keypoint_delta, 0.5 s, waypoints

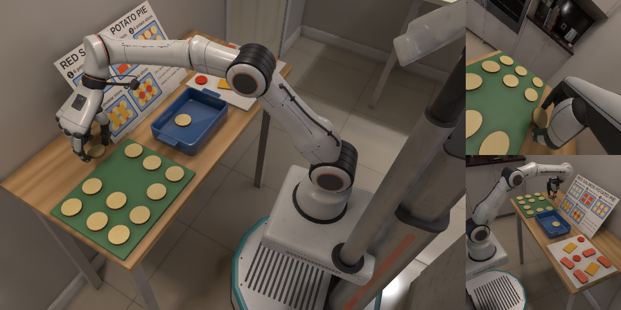R -382 834 695, -1 100 -1, -51 -1 -86, 31, tips 21 30 176, 21 103 178, 9 62 97, -14 58 87, -30 57 78. Base. Camera 909, 2 77 63, 100 -3 0

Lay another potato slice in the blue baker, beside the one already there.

R685478582469499502486500527t500504499i500496499m500500500r500500500l500500500 B500500500
